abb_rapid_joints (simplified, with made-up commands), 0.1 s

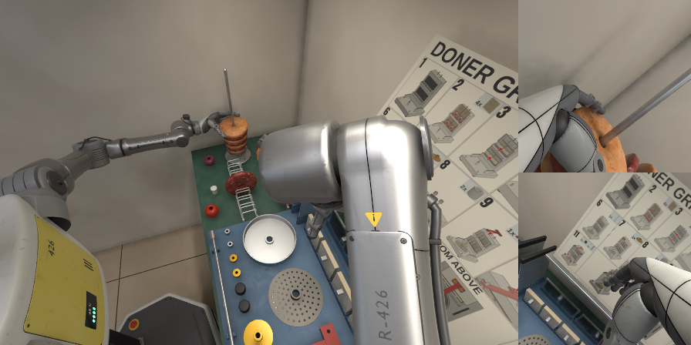R joints 89 59 -43 95 -107 100 -130, 620 -170 511, 0 0 -100, 100 0 0, 104, tips 9 -10 133, 25 112 135, 7 113 135, -11 113 131. L joints 4 62 -12 92 71 1 77, 684 545 207, 70 -71 -10, -71 -70 0, 104, tips 7 26 126, 25 -111 134, 7 -128 126, -11 -116 129. Torso joints 688. Base. Camera 400 -318 899, 28 60 -75, 88 -46 -4
T_ROB_R: MoveAbsJ [88.9,59.4,-42.6,95.2,-106.7,100.3,-130.4], v10, fine, tool0;
T_ROB_R: g_MoveTo 103.7;
T_ROB_R: Set_thumb [8.7,-10.1,133.0];
T_ROB_R: Set_index [24.9,112.2,134.9];
T_ROB_R: Set_middle [6.5,112.6,135.3];
T_ROB_R: Set_ring [-11.4,113.4,131.1];
T_ROB_L: MoveAbsJ [4.4,61.6,-12.0,91.7,70.6,1.0,77.2], v10, fine, tool0;
T_ROB_L: g_MoveTo 103.7;
T_ROB_L: Set_thumb [6.9,25.6,125.9];
T_ROB_L: Set_index [24.5,-110.6,134.1];
T_ROB_L: Set_middle [6.9,-128.0,126.5];
T_ROB_L: Set_ring [-11.0,-116.1,129.4];
Set_torso [688.5];
Set_base [0.0,0.0,0.0];

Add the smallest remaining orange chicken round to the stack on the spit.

T_ROB_R: Set_thumb [8.8,-9.9,133.1];
T_ROB_R: Set_middle [6.5,112.7,135.4];
T_ROB_R: Set_ring [-11.1,113.7,131.3];
T_ROB_L: MoveAbsJ [4.5,61.6,-12.1,91.6,70.6,1.0,77.2], v10, fine, tool0;
T_ROB_L: Set_thumb [5.9,38.6,114.9];
T_ROB_L: Set_index [24.5,-130.6,121.1];
T_ROB_L: Set_middle [6.9,-137.0,117.4];
T_ROB_L: Set_ring [-11.0,-144.1,108.4];
Set_base [-0.1,0.0,0.0];
